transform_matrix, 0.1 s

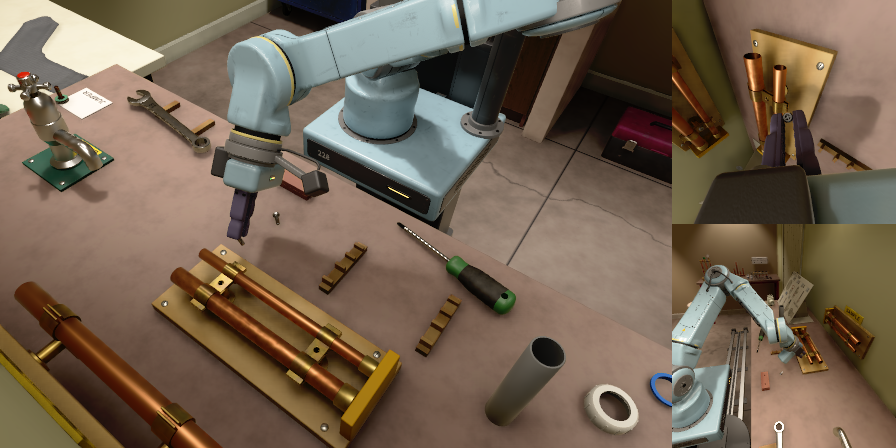R 538 79 87, 59 15 -79, -75 -27 -61, 9. Camera 783 394 530, -55 -37 -75, -59 81 3
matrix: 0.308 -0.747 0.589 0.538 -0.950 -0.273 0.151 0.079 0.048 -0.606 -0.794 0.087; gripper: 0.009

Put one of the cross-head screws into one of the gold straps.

matrix: 0.408 -0.676 0.614 0.544 -0.897 -0.423 0.130 0.082 0.172 -0.603 -0.779 0.087; gripper: 0.000
